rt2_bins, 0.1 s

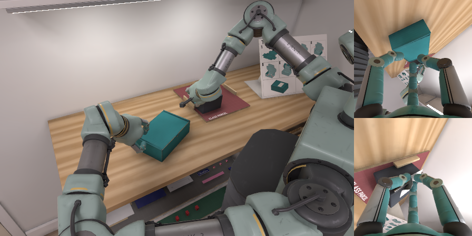R 559 -245 93, 56 -55 -62, 43 -44 79, 9, tips 0 -14 147, 9 6 148, -10 7 147. L 530 131 140, 16 -65 -74, 97 24 0, 24, tips 0 20 147, 26 -16 146, -9 -5 147. Base. Camera 117 521 650, 45 -65 -62, -81 -59 3

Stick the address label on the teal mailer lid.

0 128 128 128 128 128 128 255 128 128 128 128 128 128 128 127 128 128 128 128 128 128 128 222 128 127 128 127 129 128 128 128 128 128 128 128
